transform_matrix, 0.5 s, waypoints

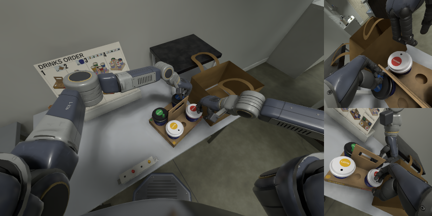R 418 -200 201, 0 0 -100, 88 48 0, 24, tips 15 27 124, 24 66 126, 6 66 125, -10 40 66, -22 39 60. L 554 -123 163, -2 -2 -100, -37 93 -1, 2, tips 15 -37 125, 24 -52 126, 6 -56 125, -10 -43 56, -22 -41 51. Base. Head 0 56. Camera 105 -1 720, 56 0 -83, 0 -100 0
right matrix: -0.475 0.880 -0.002 0.418 0.880 0.475 0.002 -0.200 0.003 -0.001 -1.000 0.201; gripper: 0.024; thumb: 0.015 0.027 0.124; index: 0.024 0.066 0.126; middle: 0.006 0.066 0.125; ring: -0.010 0.040 0.066; little: -0.022 0.039 0.060
left matrix: -0.927 -0.375 -0.024 0.554 -0.374 0.927 -0.023 -0.123 0.031 -0.012 -0.999 0.163; gripper: 0.002; thumb: 0.015 -0.037 0.125; index: 0.024 -0.052 0.126; middle: 0.006 -0.056 0.125; ring: -0.010 -0.043 0.056; little: -0.022 -0.041 0.051
base: 0.000 0.000 0.000
head: 0.000 0.977

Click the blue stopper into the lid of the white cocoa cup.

right middle: 0.006 0.065 0.125; little: -0.021 0.039 0.059
left matrix: -0.927 -0.375 -0.023 0.554 -0.375 0.927 -0.022 -0.123 0.030 -0.012 -0.999 0.138; gripper: 0.000; thumb: 0.016 -0.049 0.120; index: 0.023 -0.047 0.124; middle: 0.006 -0.050 0.123; ring: -0.010 -0.042 0.056; little: -0.022 -0.042 0.051
